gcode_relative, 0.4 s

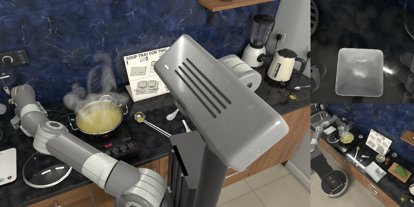R 568 -724 110, 24 -39 -89, -85 -52 0, 123, tips 0 -75 176, 30 72 179, 0 72 179, -30 72 178. Base. Camera 124 411 1086, -18 -73 -66, -97 25 -1

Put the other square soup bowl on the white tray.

G91 G1 X3.2 Y-0.7 Z-19.0 A0.0 B0.0 C0.0 S123.7
